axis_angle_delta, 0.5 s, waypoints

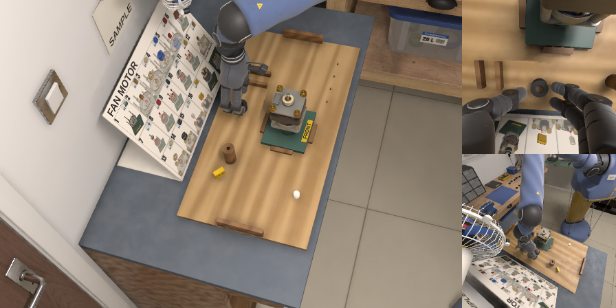R 621 -856 63, 0 0 -100, 65 76 0, 41, tips 0 -33 176, 15 31 178, -15 31 178. Base. Camera 862 11 1330, -11 -49 -87, -92 37 -10

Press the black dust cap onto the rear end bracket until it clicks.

position: 0.0 -0.1 -2.1; rotation: -0.55 -0.28 -0.79 0.2; gripper: 4.5; thumb: 0.0 -0.2 0.1; index: 0.0 0.2 0.1; middle: 0.0 0.3 0.1
base: 0.0 0.0 0.0
